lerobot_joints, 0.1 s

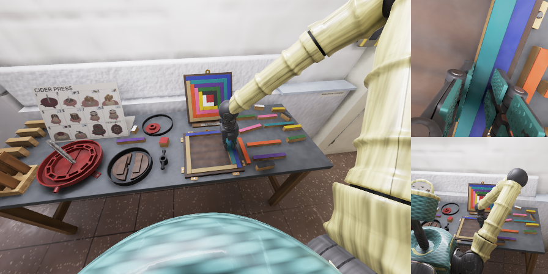R joints 134 25 24 123 -73 -44 68, 607 -202 750, 1 -13 -99, 0 -99 13, 25. Torso joints 499. Base. Camera 129 -11 1347, 68 -9 -73, -13 -99 0
{"j1.pos": 133.6, "j2.pos": 24.9, "j3.pos": 24.4, "j4.pos": 123.1, "j5.pos": -73.2, "j6.pos": -44.3, "j7.pos": 67.6, "grip.pos": 23, "t1.pos": 498.6, "forward.pos": 0.0, "left.pos": 0.0, "turn_left.pos": 0.0}

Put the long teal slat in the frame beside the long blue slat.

{"j1.pos": 133.8, "j2.pos": 24.9, "j3.pos": 24.5, "j4.pos": 123.1, "j5.pos": -73.0, "j6.pos": -44.5, "j7.pos": 67.5, "grip.pos": 27, "t1.pos": 498.6, "forward.pos": 0.0, "left.pos": 0.0, "turn_left.pos": 0.0}
